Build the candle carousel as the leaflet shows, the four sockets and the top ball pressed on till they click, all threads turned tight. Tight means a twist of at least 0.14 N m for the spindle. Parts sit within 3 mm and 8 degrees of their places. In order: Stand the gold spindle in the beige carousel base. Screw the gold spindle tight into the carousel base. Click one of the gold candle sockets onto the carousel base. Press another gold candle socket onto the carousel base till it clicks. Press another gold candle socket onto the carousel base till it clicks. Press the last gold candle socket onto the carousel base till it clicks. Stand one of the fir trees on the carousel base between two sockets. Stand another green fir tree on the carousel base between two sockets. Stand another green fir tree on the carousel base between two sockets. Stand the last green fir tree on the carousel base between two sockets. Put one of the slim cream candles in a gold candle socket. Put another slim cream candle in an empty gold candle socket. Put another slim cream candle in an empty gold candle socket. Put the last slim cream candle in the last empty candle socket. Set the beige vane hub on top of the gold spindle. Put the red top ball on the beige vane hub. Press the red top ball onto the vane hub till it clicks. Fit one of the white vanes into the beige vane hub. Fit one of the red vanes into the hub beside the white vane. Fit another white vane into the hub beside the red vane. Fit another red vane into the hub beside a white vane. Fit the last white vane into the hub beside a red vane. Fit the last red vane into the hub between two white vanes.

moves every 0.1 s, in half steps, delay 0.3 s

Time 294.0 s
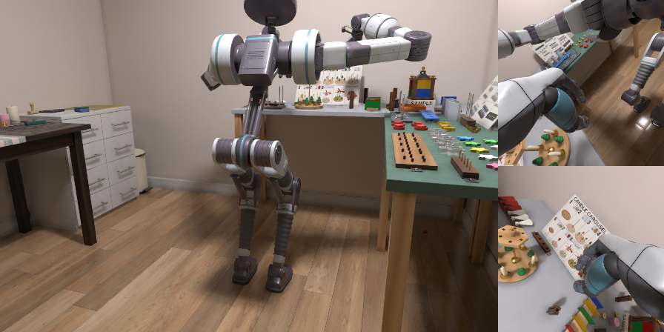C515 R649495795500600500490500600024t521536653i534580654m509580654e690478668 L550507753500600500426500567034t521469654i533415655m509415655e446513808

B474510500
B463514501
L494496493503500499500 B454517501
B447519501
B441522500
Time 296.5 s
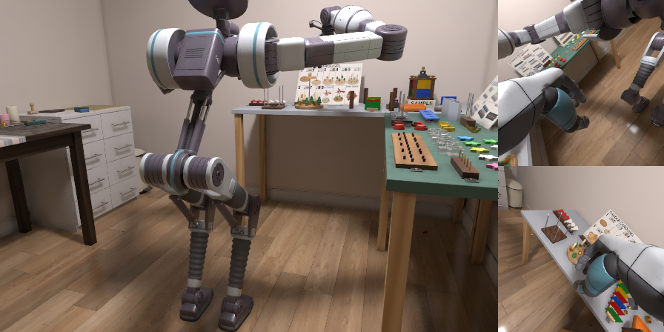C515 R592494730500600500490500599024t521536653i534580654m509580654e634478604 L494507688500600500425500567034t521469654i533415655m509415655e389513742

L501520520500470500500
L502524522500466500500
L503526525500462500500
L505526526501462498500
L503526525501462498500
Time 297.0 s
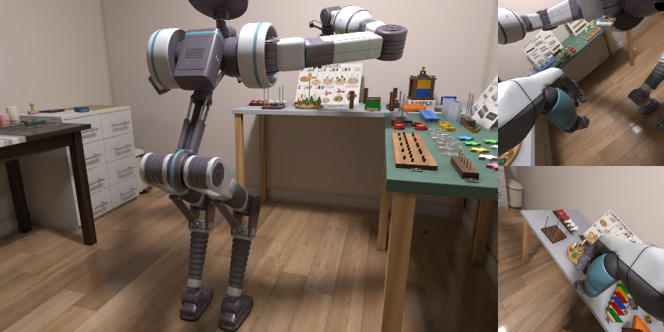C515 R592495730500600500490500599024t521536653i534580654m509580654e634478604 L495511692499600500413500550034t521469654i533415655m509415655e383513741

L503526525503462499500
L503526525502462501500
L503526525500462500500
L503526525501462498500
L503526525503462499500
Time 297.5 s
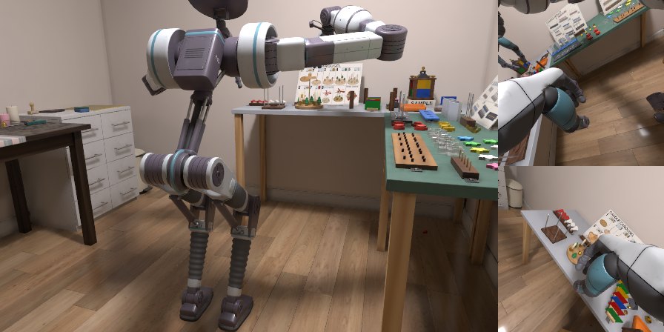C515 R592495731500600500490500599024t521536653i534580654m509580654e634478604 L496518699500600500402500518034t521469654i533415655m509415655e375514738

L503526525502462501500
L505526526500462500500e493500497
L505526527502462501500
L503524527502462501500
L503526525503462499500
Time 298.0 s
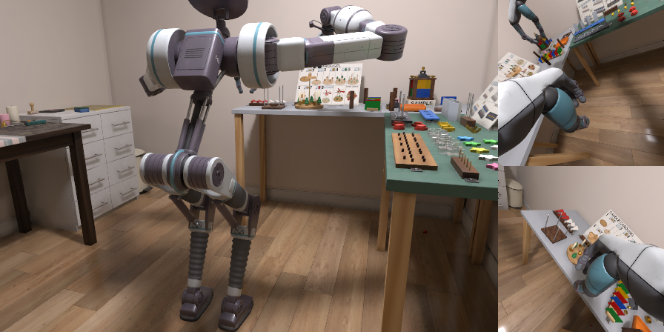C515 R592495731500600500490500599024t521536653i534580654m509580654e634478604 L497525705500600499401500484034t521469654i533415655m509415655e372516736

L503526525503464499500
L503526525502464501500
L504524523502464501500
L505522521502466501500
L504520519502472501500
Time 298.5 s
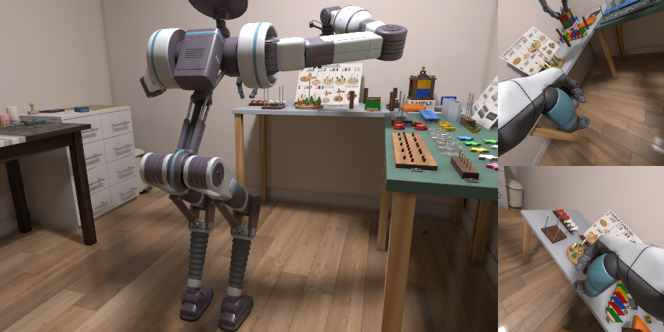C515 R592495731500600500490500599024t521536653i534580654m509580654e634478604 L498531712500600500412500452034t521469654i533415655m509415655e372517736

L503516514500478500500
L500512511500484500500
hold
L501502503
L502500501502500501500
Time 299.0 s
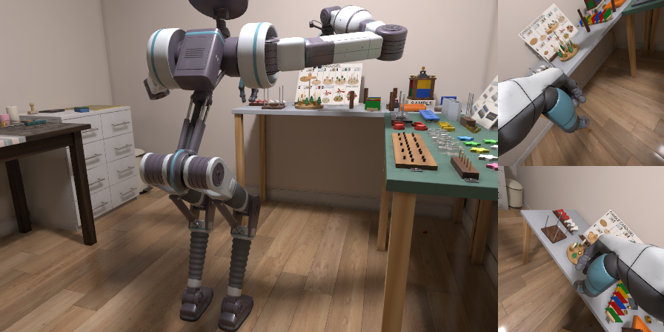C515 R592495731500600500490500599024t521536653i534580654m509580654e634478604 L499536717501600500427500431034t521469654i533415655m509415655e376521736

hold
hold
hold
B499500497
B498501492
L501500498 B497502485
